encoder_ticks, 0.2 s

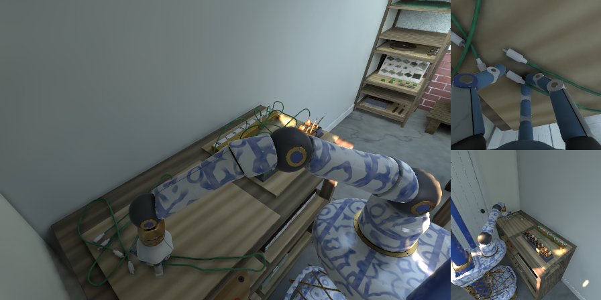R joints -41 61 22 56 -25 61 -149, 477 491 869, 10 5 -99, -85 -52 -11, 27, tips 0 -47 146, 8 4 147, -8 4 147. Torso joints 521. Base. Camera 99 584 1537, 55 -55 -63, -72 -69 -3
1585,2740,2301,2683,1759,2746,354,27,0,-47,146,8,4,147,-8,4,147,521,0,0,2048

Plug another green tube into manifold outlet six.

1534,2607,2189,2956,1690,2442,499,26,0,-47,146,7,4,147,-7,4,147,520,0,0,2048
